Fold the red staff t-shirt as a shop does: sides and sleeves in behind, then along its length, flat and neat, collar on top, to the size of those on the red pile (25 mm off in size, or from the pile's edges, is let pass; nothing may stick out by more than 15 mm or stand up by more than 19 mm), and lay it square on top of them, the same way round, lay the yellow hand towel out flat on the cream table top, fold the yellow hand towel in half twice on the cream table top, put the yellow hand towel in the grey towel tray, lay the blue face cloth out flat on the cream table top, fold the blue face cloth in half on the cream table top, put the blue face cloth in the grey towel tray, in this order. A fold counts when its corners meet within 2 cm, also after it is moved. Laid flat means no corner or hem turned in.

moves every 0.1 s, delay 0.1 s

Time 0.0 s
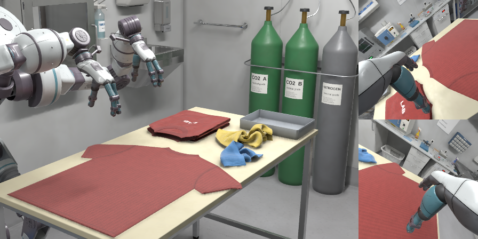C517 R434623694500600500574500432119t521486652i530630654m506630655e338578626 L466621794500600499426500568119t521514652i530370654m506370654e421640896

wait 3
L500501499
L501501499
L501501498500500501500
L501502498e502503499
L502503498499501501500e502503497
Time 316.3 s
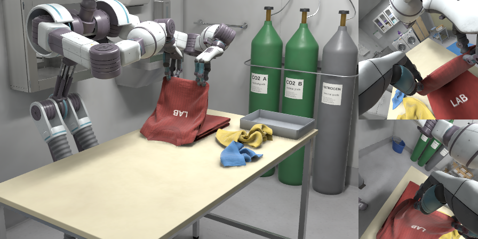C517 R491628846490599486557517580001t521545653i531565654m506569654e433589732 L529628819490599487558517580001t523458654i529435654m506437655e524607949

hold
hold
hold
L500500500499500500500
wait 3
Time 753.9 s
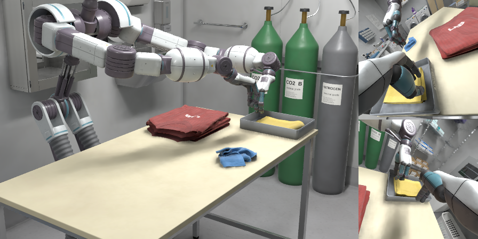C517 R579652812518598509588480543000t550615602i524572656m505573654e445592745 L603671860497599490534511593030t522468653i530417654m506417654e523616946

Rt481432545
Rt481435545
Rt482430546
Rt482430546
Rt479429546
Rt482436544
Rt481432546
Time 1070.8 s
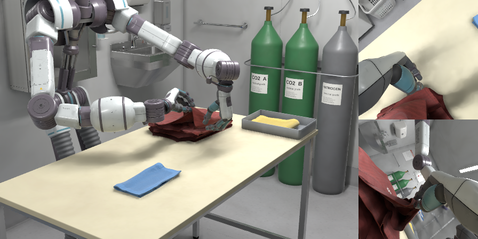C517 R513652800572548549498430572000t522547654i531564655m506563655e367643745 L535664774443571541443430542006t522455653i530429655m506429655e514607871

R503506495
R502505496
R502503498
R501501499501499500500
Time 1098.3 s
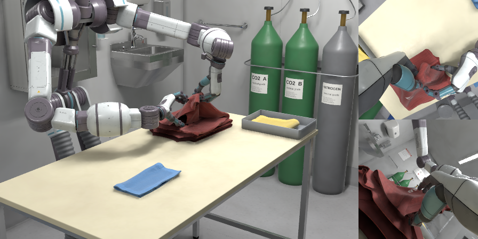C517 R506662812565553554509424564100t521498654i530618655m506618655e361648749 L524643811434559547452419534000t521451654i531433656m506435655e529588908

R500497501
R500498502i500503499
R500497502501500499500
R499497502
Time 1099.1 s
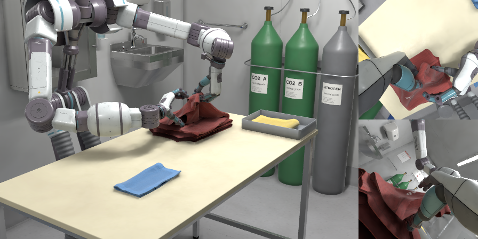C517 R506660814566550556505422562118t521489653i530627654m506627655e362649750 L524643811434559547452419534000t521451654i531433656m506435655e529588908

R500497502501500500500
Re501499498
hold
R501500502
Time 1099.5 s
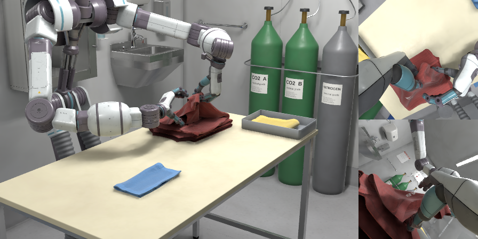C517 R506659814566549557505422562118t521489653i530627654m506627655e362649750 L524643811434559547452419534000t521451654i531433656m506435655e529588908

R503500504
R504500507
R505500509
R505500510
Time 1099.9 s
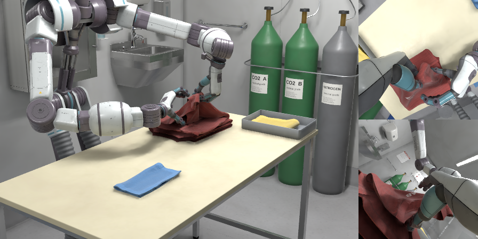C517 R507659817566549557505421562118t521489653i530627654m506627655e363649750 L524643811434559547452419534000t521451654i531433656m506435655e529588908

R505500509
R505500509
R505500509
R504501507
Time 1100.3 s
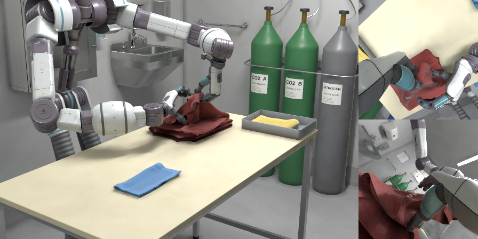C517 R509659821566549557505421562118t521489653i530627654m506627655e366650752 L524643811434559547452419534000t521451654i531433656m506435655e529588908

R503501506e504499500
R502500506
R502499506
R503500507
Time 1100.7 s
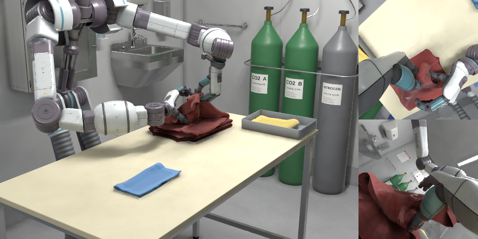C517 R511659824566549557505421562118t521489653i530627654m506627655e368650753 L524643811434559547452419534000t521451654i531433656m506435655e529588908

R504500509
R504500509
R503500509
R503500508
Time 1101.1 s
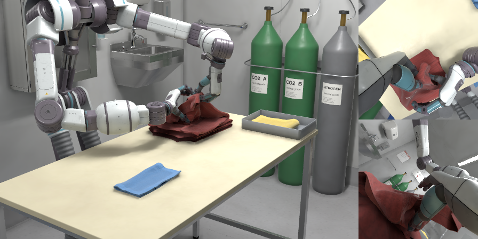C517 R512659827566549557506422562118t521489653i530627654m506627655e369651754 L524643811434559547452419534000t521451654i531433656m506435655e529588908

R502500507 L500500500
hold
R501501501
hold
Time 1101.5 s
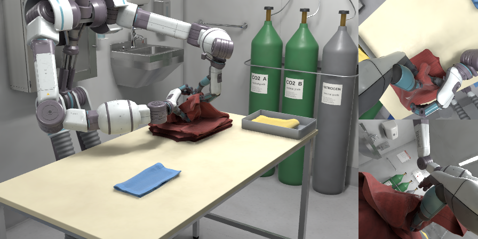C517 R513659829566549557505422562118t521489653i530627654m506627655e370652756 L524643811434559547452419534000t521451654i531433656m506435655e529588908

R500500500
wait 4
R498500499
R496500498
R495501498
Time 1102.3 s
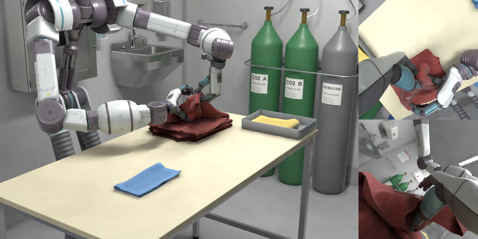C517 R513659829566549557505422562118t521489653i530627654m506627655e370652756 L524643811434559547452419534000t521451654i531433656m506435655e529588908

R494501498e495498497
R493501498e494498496
R493501497
R494501498
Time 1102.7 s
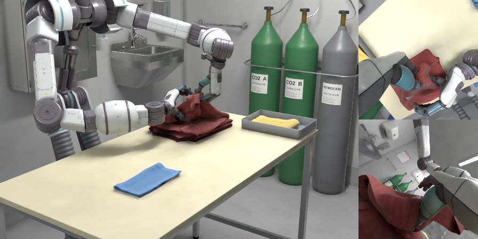C517 R510659828566549557505422562118t521489653i530627654m506627655e368651754 L524643811434559547452419534000t521451654i531433656m506435655e529588908

R496500498
R498500499
hold
hold
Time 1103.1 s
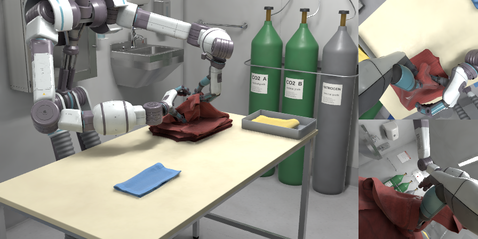C517 R508660827566549557506422562118t521489653i530627654m506627655e366651754 L524643811434559547452419534000t521451654i531433656m506435655e529588908

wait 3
R501501501
R501502501
R500502500
hold
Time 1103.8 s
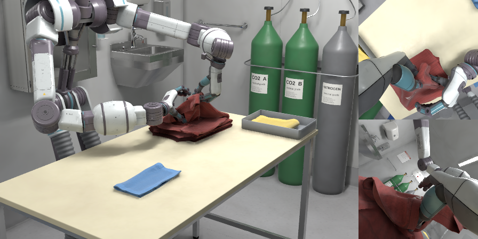C517 R509660828566549557505421562118t521489653i530627654m506627655e366651754 L524643811434559547452419534000t521451654i531433656m506435655e529588908

R500501500
R500502500
R500502500
R500502500
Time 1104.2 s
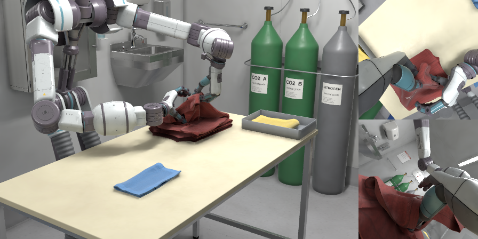C517 R508661828566549557505422562118t521489653i530627654m506627655e366652755 L524643811434559547452419534000t521451654i531433656m506435655e529588908

R500502500
R500502500
R500502500t501500500
R500502500
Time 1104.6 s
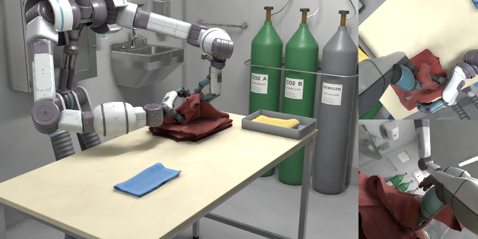C517 R508662828566549557505422562118t521489653i530627654m506627655e366652755 L524643811434559547452419534000t521451654i531433656m506435655e529588908

R500500500
Rt501499500
hold
hold
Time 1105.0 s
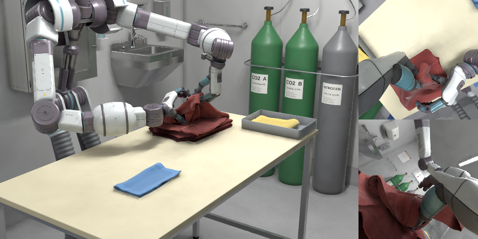C517 R508662828566549557505422562117t521489653i530627654m506627655e366652755 L524643811434559547452419534000t521451654i531433656m506435655e529588908

hold
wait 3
R501500499
R502500498
R503500498
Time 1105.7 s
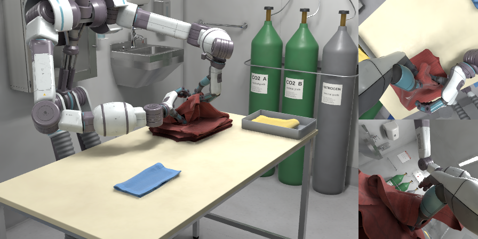C517 R509662827566549557505422562117t521489653i530627654m506627655e366652755 L524643811434559547452419534000t521451654i531433656m506435655e529588908

R503500498t501498499
R504500498
R504500498
R504500498
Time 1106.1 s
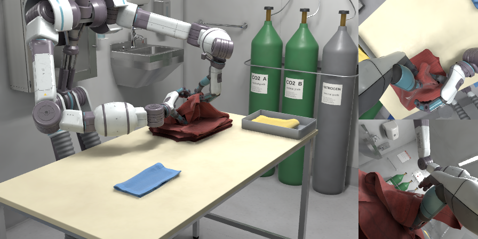C517 R510662827566549557506422562117t523489652i530627654m506627655e367652755 L524643811434559547452419534000t521451654i531433656m506435655e529588908

R504500498
R504500498t499499499
R504500497
R504500497t498500499
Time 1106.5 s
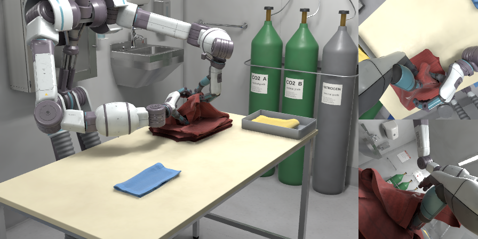C517 R512662826566549557506422562118t523489652i530627654m506627655e368652756 L524643811434559547452419534000t521451654i531433656m506435655e529588908

R504500498
R504500498t499504501
R503500498t500506502
R503500498
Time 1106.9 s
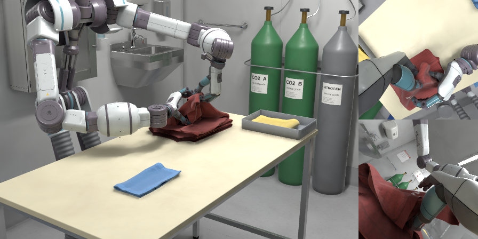C517 R513662825566549557505421562115t521491652i530627654m506627655e370652756 L524643811434559547452419534000t521451654i531433656m506435655e529588908

Rt500499501
R502500499t500496500
Rt500495499
hold
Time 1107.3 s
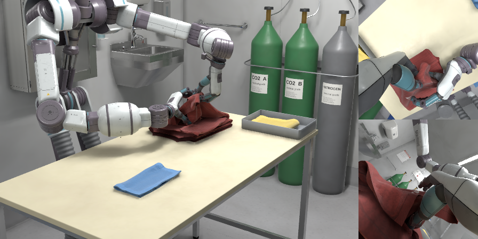C517 R514662824566549557505421562116t521490653i530627654m506627655e371652756 L524643811434559547452419534000t521451654i531433656m506435655e529588908

hold
hold
hold
Rt500498500
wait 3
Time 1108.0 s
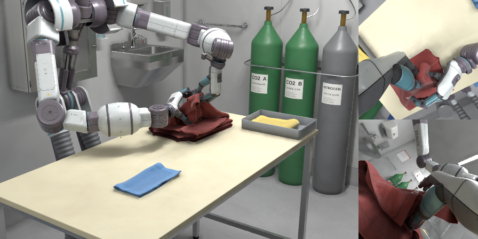C517 R514662824566549557505422562118t521489653i530627654m506627655e371652756 L524643811434559547452419534000t521451654i531433656m506435655e529588908

R500500499
R499498499
R498496499
R498495499501499500500
R497495499t500501500
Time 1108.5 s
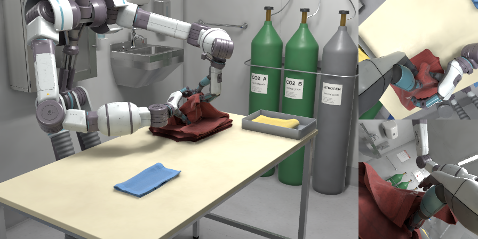C517 R514661824566549557505421562118t521488652i530627654m506627655e371652756 L524643811434559547452419534000t521451654i531433656m506435655e529588908

R497495500500500501500t500501500
R497495500500500501500
R498494500501500501500e499496495
R498495500e499496495
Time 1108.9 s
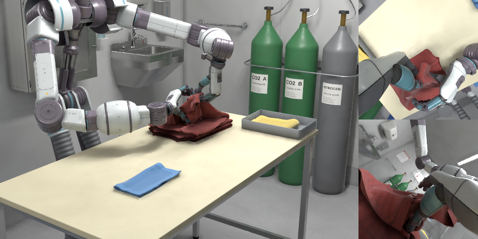C517 R512658824565550558506421561118t521489652i530627654m506627655e370651754 L524643811434559547452419534000t521451654i531433656m506435655e529588908

R497495501501500501500
R497496502
R497496503501500502500
R497496503501500502500
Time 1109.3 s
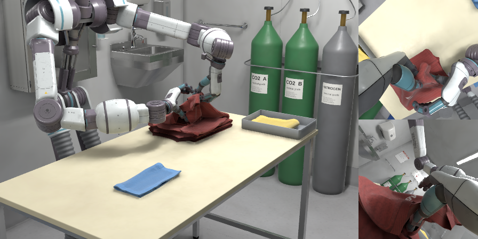C517 R511656824564550558507420560118t521489652i530627654m506627655e369650753 L524643811434558547452419534000t521451654i531433656m506435655e529588908

R497497503501500502500
R497498504501500502500
R497497505501500502500
R498497505501500502500
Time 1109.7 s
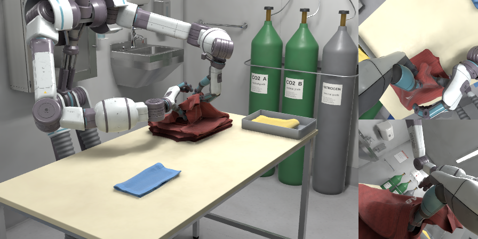C517 R510655826562551559510420559117t521489652i530627654m506627655e368649752 L524643811434558547452419534000t521451654i531433656m506435655e529588908

R499498504501500502500
R499498504
R500499505500500501500t500499500
R501499505
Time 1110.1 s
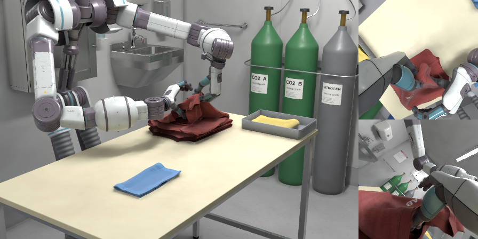C517 R509654828561552559512420558118t521489653i530627654m506627655e368648751 L524643811434558547452419534000t521451654i531433656m506435655e529588908

R502499505
R502500506
R503501506
R503501505
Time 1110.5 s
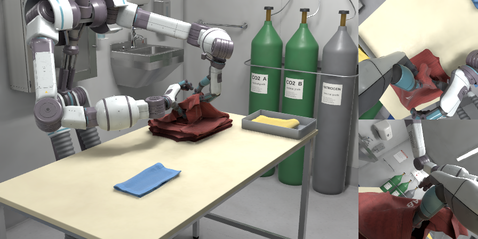C517 R510654830561552559512420558118t521489653i530627654m506627655e369648751 L524643811434559547452419534000t521451654i531433656m506435655e529588908

R503500504
R503500504
R503500505e504499500
R503500505e504499500
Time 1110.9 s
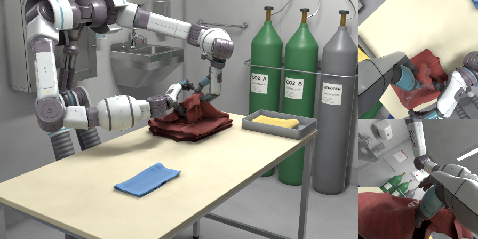C517 R512654832561552559512420558118t521489653i530627654m506627655e371649753 L524643811434559547452419534000t521451654i531433656m506435655e529588908

R503500504e504500501
R503501505e503501502
R503501505e504502502
R503500505e504501502
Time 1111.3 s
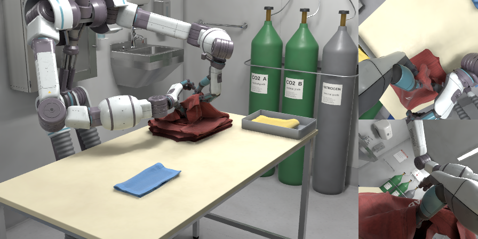C517 R513654834561552559512420558118t521489653i530627654m506627655e373649753 L524643811434559547452419534000t521451654i531433656m506435655e529588908

R503501505e503501503
R503500505e503501503
R502502504e503501502
R502502503e503501502
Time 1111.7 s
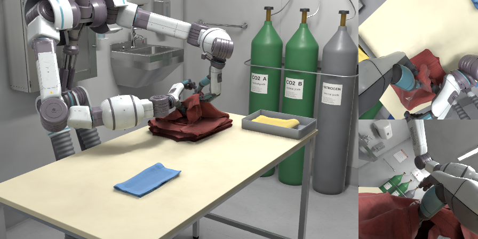C517 R514655836561552560512420558118t521489653i530627654m506627655e374649754 L524643811434559547452419534000t521451654i531433656m506435655e529588908

R502501502e502501502
R501503502e501502502
R500505502e500502503
R501505501e500502503
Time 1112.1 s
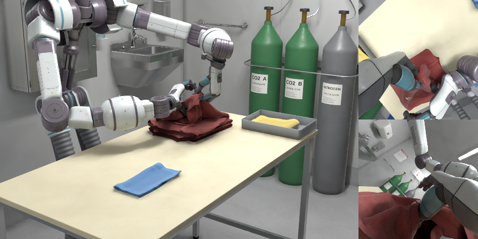C517 R515656837561553560513420558118t521489653i530627654m506627655e375650755 L524643811434558547452419534000t521451654i531433656m506435655e529588908

R501504500e500502503
R500506501e499503503
R500505500e499502503
R500505500e500501502
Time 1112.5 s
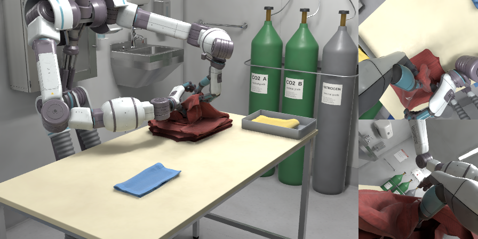C517 R515658838561552560512420558118t521489653i530627654m506627655e375651756 L524643811434558547452419534000t521451654i531433656m506435655e529588908

R500504500e500501502
R500503500e500501501
Re500501500
hold
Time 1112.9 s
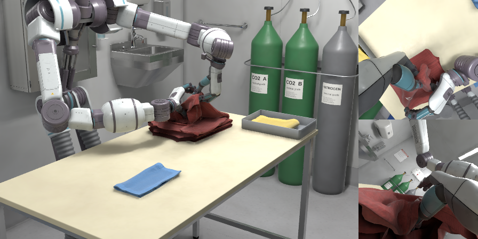C517 R515659837561552560512420558118t521489653i530627654m506627655e375651757 L524643811434559547452419534000t521451654i531433656m506435655e529588908

hold
hold
hold
hold
hold
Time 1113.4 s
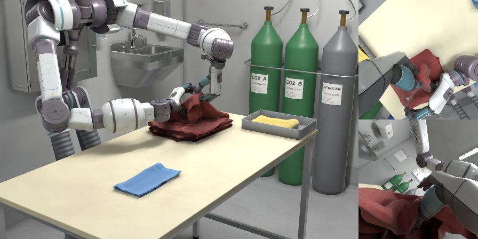C517 R515659837561552559512420558118t521489653i530627654m506627655e375652757 L524643811434559547452419534000t521451654i531433656m506435655e529588908

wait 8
R500500501
R500501501
R499501501 L499501501
R499501501 L499502501
R499501501 L499502501
R498501501 L499501500
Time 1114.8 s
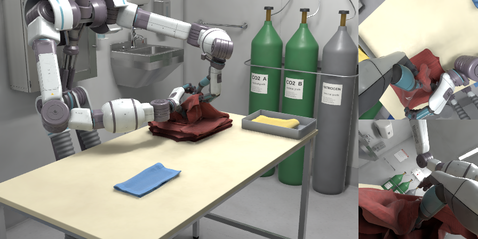C517 R515660838561552559512420558118t521489653i530627654m506627655e375652757 L524643812434559547452419534000t521451654i531433656m506435655e529589908

R498501502 L499501500
R498500502 L499502501
R498500503 L499502501
R497500503 L499502501
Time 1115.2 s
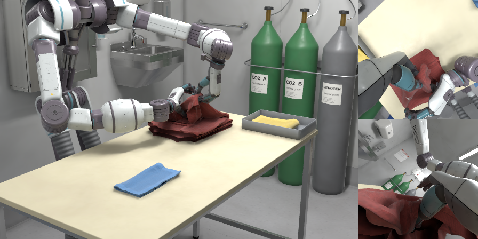C517 R514660839561552560512420558118t521489653i530627654m506627655e374652757 L523644812434559547452419534000t521451654i531433656m506435655e529589909

R497500503 L498502501
R497500503 L498502501
R496500504 L499502501
R496500504 L499502501
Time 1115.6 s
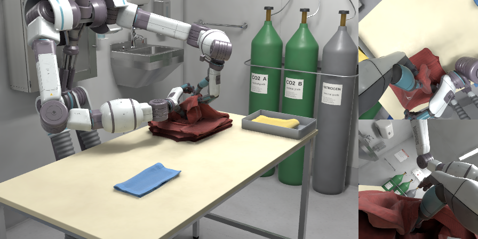C517 R513660840561552559512420558118t521489653i530627654m506627655e373652757 L522645812434559547452419534000t521451654i531433656m506435655e528590909

R496500504 L498502501
R497500504e498499499 L498502501
R497500504e498499499 L499502502
R496500504e497500500 L499502502
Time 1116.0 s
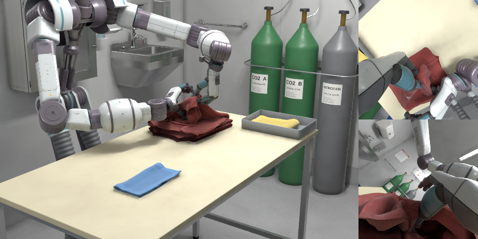C517 R511660842561553559512420558118t521489653i530627654m506627655e372653757 L522646813434559547452419534000t521451654i531433656m506435655e528590910

R496501504e497501500 L498503501
R496500504e497501500 L498502501
R496500504t501501500e497501500 L498502501
R496500504e497501501 L498502501
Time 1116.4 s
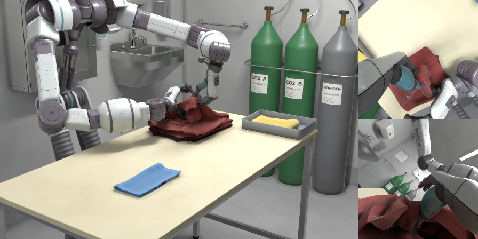C517 R510660843561552559512420558118t521489653i530627654m506627655e371653757 L521647813434559547452419534000t521451654i531433656m506435655e528590911

R496500504e497501501 L498503501
R496500504e497501500 L499502501
R496501504t500499500e497501500 L499502501
R497501504e498501501 L499502501
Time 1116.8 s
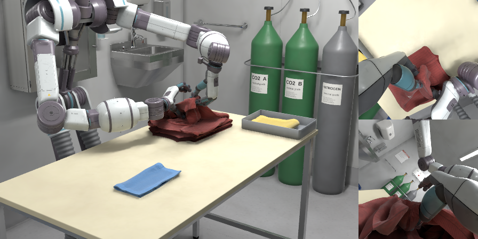C517 R508660845561552559512420558117t522490653i530627654m506627655e370653757 L520648814434559547452419534000t521451654i531433656m506435655e528591911

R497500504e498500501 L499501501
R497500503e498501500 L499502501
R497500502e498501500 L499502501
R497500502e498501500
